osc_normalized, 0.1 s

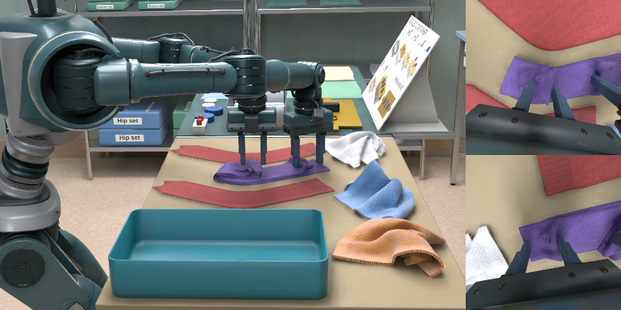R 592 -69 21, 0 0 -100, -100 -4 0, 52. L 454 -59 42, 1 0 -100, 91 -41 1, 36. Base. Camera -140 -1514 576, 33 89 -32, 93 -36 -3

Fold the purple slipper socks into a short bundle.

[0.000, 0.000, 0.000, 0.000, 0.000, 0.000, 0.05, 0.004, 0.000, 0.048, 0.000, 0.000, 0.000, 0.35, 0.000, 0.000, 0.000]
